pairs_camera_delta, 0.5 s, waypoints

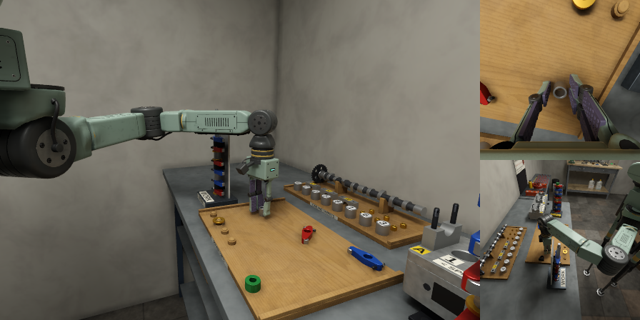R 62 137 744, 0 98 20, -60 -16 78, 33. Base. Camera 327, 0 -98 -21

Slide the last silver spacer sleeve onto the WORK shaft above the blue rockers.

position x=+0 y=+1 z=+1 grip=-17
